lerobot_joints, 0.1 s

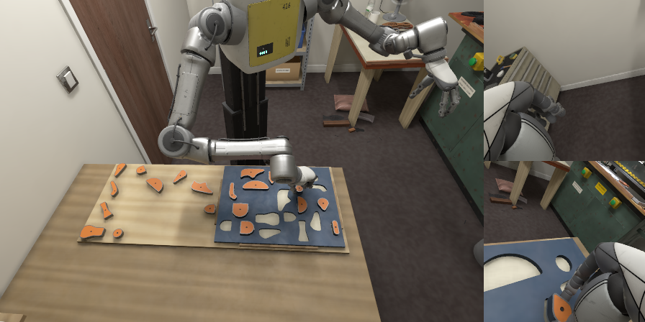R joints 30 46 -51 110 74 -60 -38, 506 -134 928, -1 0 -100, -1 100 0, 14, tips 15 30 134, 16 71 135, 7 48 69, -11 46 61. L joints 23 54 -17 129 40 -91 46, 582 340 1162, 0 0 -100, -100 0 0, 104, tips 9 10 133, 25 -112 135, 6 -113 135, -11 -113 131. Torso joints 915. Base. Camera 892 -568 1737, -58 30 -75, 51 86 -6
{"right_j1.pos": 30.4, "right_j2.pos": 45.7, "right_j3.pos": -51.4, "right_j4.pos": 110.2, "right_j5.pos": 73.9, "right_j6.pos": -59.8, "right_j7.pos": -38.5, "right_grip.pos": 13, "right_thumb_x.pos": 15.1, "right_thumb_y.pos": 29.6, "right_thumb_z.pos": 133.9, "right_index_x.pos": 16.1, "right_index_y.pos": 71.3, "right_index_z.pos": 134.9, "right_middle_x.pos": 7.3, "right_middle_y.pos": 48.1, "right_middle_z.pos": 68.5, "right_ring_x.pos": -11.3, "right_ring_y.pos": 46.0, "right_ring_z.pos": 61.3, "left_j1.pos": 22.5, "left_j2.pos": 53.9, "left_j3.pos": -16.5, "left_j4.pos": 129.0, "left_j5.pos": 40.0, "left_j6.pos": -91.1, "left_j7.pos": 45.7, "left_grip.pos": 100, "left_thumb_x.pos": 8.8, "left_thumb_y.pos": 9.9, "left_thumb_z.pos": 133.1, "left_index_x.pos": 24.9, "left_index_y.pos": -112.5, "left_index_z.pos": 134.8, "left_middle_x.pos": 6.5, "left_middle_y.pos": -112.5, "left_middle_z.pos": 135.3, "left_ring_x.pos": -11.4, "left_ring_y.pos": -113.3, "left_ring_z.pos": 131.3, "t1.pos": 915.2, "forward.pos": 0.0, "left.pos": 0.0, "turn_left.pos": 0.0}

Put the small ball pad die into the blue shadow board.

{"right_j1.pos": 30.1, "right_j2.pos": 45.4, "right_j3.pos": -51.6, "right_j4.pos": 109.6, "right_j5.pos": 73.7, "right_j6.pos": -59.4, "right_j7.pos": -38.9, "right_grip.pos": 0, "right_thumb_x.pos": 13.2, "right_thumb_y.pos": 36.8, "right_thumb_z.pos": 132.1, "right_index_x.pos": 16.7, "right_index_y.pos": 64.8, "right_index_z.pos": 133.8, "right_middle_x.pos": 7.3, "right_middle_y.pos": 48.2, "right_middle_z.pos": 68.6, "right_ring_x.pos": -11.3, "right_ring_y.pos": 46.1, "right_ring_z.pos": 61.4, "left_j1.pos": 22.5, "left_j2.pos": 53.9, "left_j3.pos": -16.5, "left_j4.pos": 129.0, "left_j5.pos": 40.0, "left_j6.pos": -91.1, "left_j7.pos": 45.7, "left_grip.pos": 100, "left_thumb_x.pos": 8.8, "left_thumb_y.pos": 9.9, "left_thumb_z.pos": 133.1, "left_index_x.pos": 24.9, "left_index_y.pos": -112.5, "left_index_z.pos": 134.8, "left_middle_x.pos": 6.5, "left_middle_y.pos": -112.5, "left_middle_z.pos": 135.3, "left_ring_x.pos": -11.4, "left_ring_y.pos": -113.3, "left_ring_z.pos": 131.3, "t1.pos": 915.3, "forward.pos": 0.0, "left.pos": 0.0, "turn_left.pos": 0.0}
